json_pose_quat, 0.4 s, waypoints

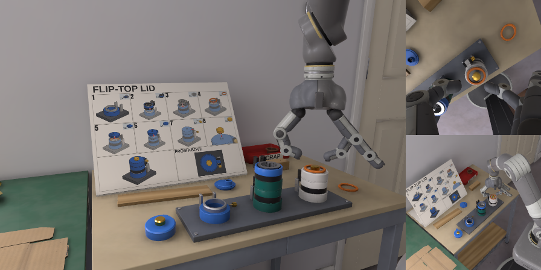R 492 -205 109, -1 -1 -100, -75 -66 2, 44, tips 0 -35 158, 30 122 159, 0 32 160, -30 121 160. Base. Camera 93 319 303, 84 -50 -22, -51 -86 0
{"arm": {"position": [0.492, -0.205, 0.109], "rotation": [0.007, 0.912, -0.410, -0.005], "gripper": 0.044, "thumb": [0.000, -0.035, 0.158], "index": [0.030, 0.122, 0.159], "middle": [0.000, 0.032, 0.160], "ring": [-0.030, 0.121, 0.160]}, "base": [0.000, 0.000, 0.000]}

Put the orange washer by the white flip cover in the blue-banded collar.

{"arm": {"position": [0.490, -0.215, 0.099], "rotation": [0.009, 0.911, -0.412, -0.003], "index": [0.030, 0.125, 0.156], "ring": [-0.030, 0.124, 0.157]}}
